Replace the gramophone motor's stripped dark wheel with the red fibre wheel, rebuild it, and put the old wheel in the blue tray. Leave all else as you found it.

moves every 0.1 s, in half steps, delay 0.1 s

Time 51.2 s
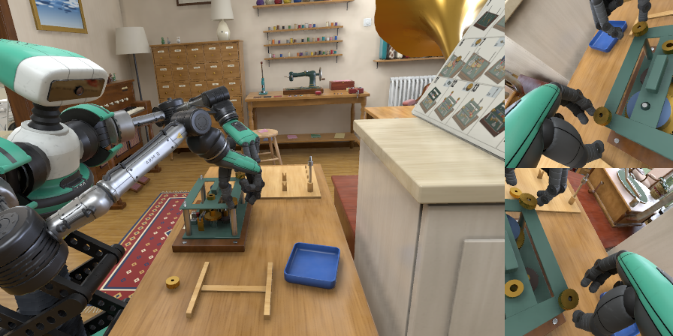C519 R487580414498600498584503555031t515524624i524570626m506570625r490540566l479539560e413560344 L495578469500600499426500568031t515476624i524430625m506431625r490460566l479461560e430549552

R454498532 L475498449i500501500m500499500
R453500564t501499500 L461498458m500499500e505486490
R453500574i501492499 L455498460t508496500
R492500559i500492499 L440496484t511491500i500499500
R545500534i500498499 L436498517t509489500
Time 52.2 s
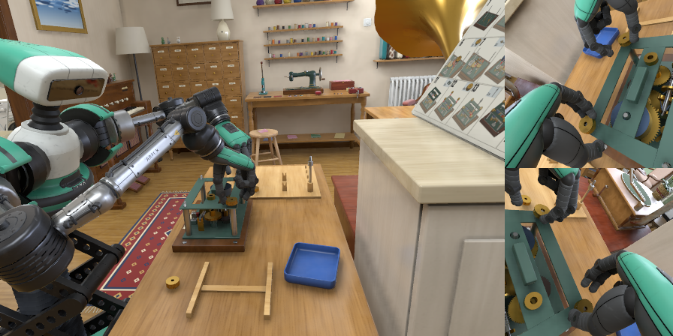C519 R490580419498600498584502554035t517520625i523570625m507570626r490540566l479539560e417560348 L489577470501600499427501568036t516476624i525421626m507428626r490460566l479461560e426550556

R463498451t496505499 L551502471i498511499m500503499e534490455
R448496488t499502500 L514498445i500504500
R454498532 L475494449i500501500m500499501
R453500564t501500501 L461498458i500499500
R453500574t501499500i501492499 L455498460t508497500
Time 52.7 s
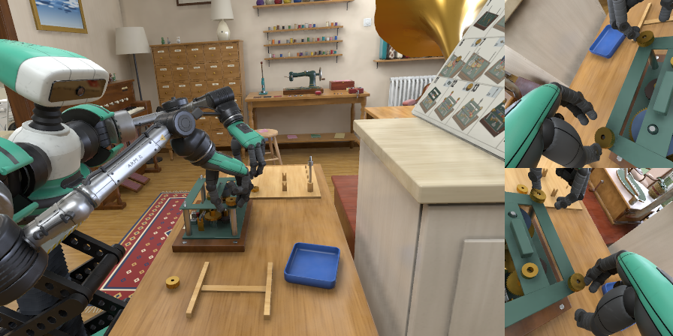C519 R483580417499600498584502554035t514524624i522579626m506570626r490540566l479539560e413560344 L493578463500600500426500567036t506482624i524431625m506431625r490460566l479461560e431548550

R492500559i501491499 L440496484t511491500
R545498534i501498500 L436496517t509489500
R558502502i501501500 L477502545t502497500
R543500471i500502500 L526502555t499500500
R533498453 L550500557e488502514
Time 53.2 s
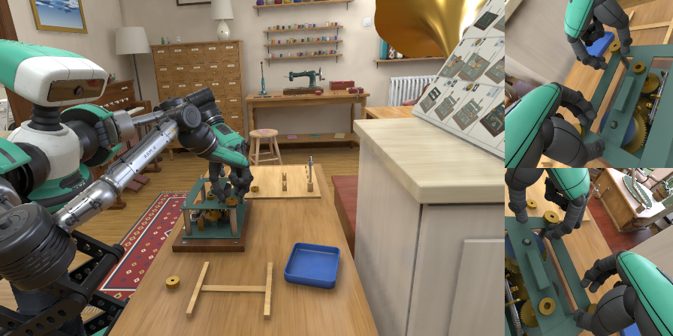C519 R487580425498600498584503555033t520522624i524570625m507570626r490540566l479539560e419560350 L484577465501600499427501568033t517475624i524430625m508423627r490460566l479461560e427549555

R533498447t495502500 L557500557e489498512
R503500444t493508499 L557502519t499501500m499511497
R463500451t497505500 L550502471i498510499m500503499
R446498488t499501500e466496467 L514500445i500503500
R452498533 L477496449m500499500
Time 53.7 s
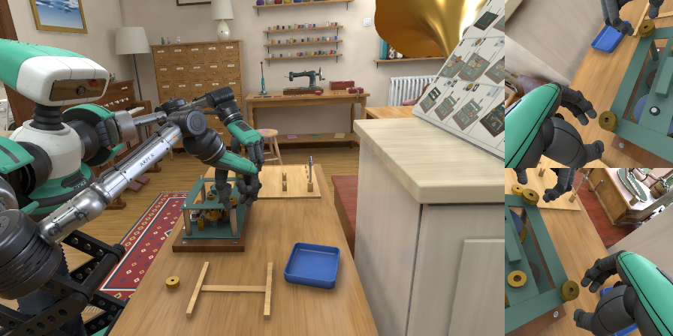C519 R486580414499600498584502555030t514524624i524570625m507570626r490540566l479539560e412561343 L496578468500600499426500568030t515476624i524431625m506431625r490460566l479461560e431548551

R453500564t501500500 L461498458i500499500
R453500574t501500500i501491499 L455498460t508496500
R492500559i500491499 L440496484t511491500
R545498534i500498500m500495498 L436496517t509489499e469496542
R559500500m500499500 L477500545t501498500
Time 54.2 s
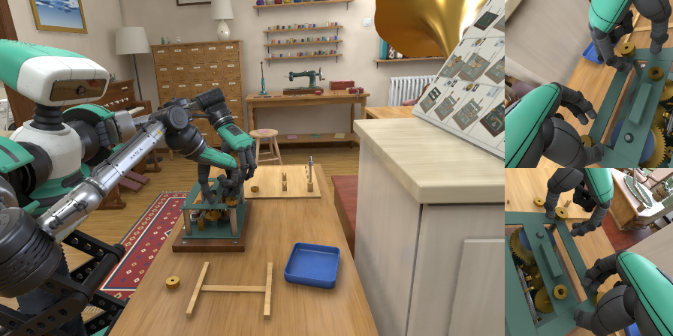C519 R482580427499600498584502554030t515524624i524568625m506570625r490540566l479539560e418560349 L483577461501600500426501568030t516476624i524430625m506430625r490460566l479461560e429548553

R543500471i500502501 L526502555
R533498453i500501500 L550500557
R536500448t494501500 L556502562t498501500m498507499
R518500458t493506499 L545504534t499501500m499511498
R489500472t496505499 L534504500i498511499m500503500
